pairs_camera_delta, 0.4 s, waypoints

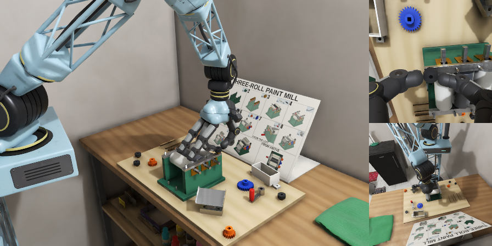R 113 84 1224, 1 92 38, -86 20 -47, 22, tips 0 -23 161, 30 126 156, 0 21 162, -30 126 156. Base. Camera 720, -6 -91 -41

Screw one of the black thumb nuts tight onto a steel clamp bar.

position x=+0 y=+0 z=+0 grip=-18 thumb thumb_x=+0 thumb_y=+7 thumb_z=+1 index index_x=+0 index_y=+0 index_z=+0 middle middle_x=+0 middle_y=-2 middle_z=+2 ring ring_x=+0 ring_y=-1 ring_z=+0
